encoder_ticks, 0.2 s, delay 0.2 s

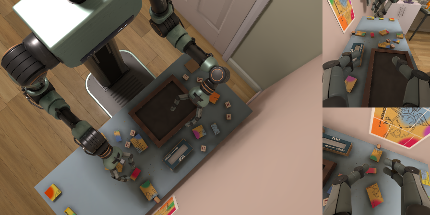R joints -17 12 125 7 -62 75, 481 -270 164, 71 1 -71, 27 -93 26, 32, tips 0 -25 146, 12 24 147, -12 23 146. L joints 6 2 93 62 -93 9, 460 47 165, 3 -87 -50, -100 -3 0, 74, tips 0 46 146, 12 -45 147, -12 -45 146. Torso joints 825. Base. Camera 523 -128 1361, -12 11 -99, 68 73 0
1851,2187,3470,2127,1341,2905,32,0,-25,146,12,24,147,-12,23,146,2121,2072,3109,2755,990,2155,74,0,46,146,12,-45,147,-12,-45,146,825,0,0,2048

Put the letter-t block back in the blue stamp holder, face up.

1854,2189,3477,2127,1331,2908,32,0,-25,145,12,24,146,-12,24,146,2122,2073,3118,2757,985,2164,75,0,46,146,12,-45,147,-12,-45,146,782,0,0,2048
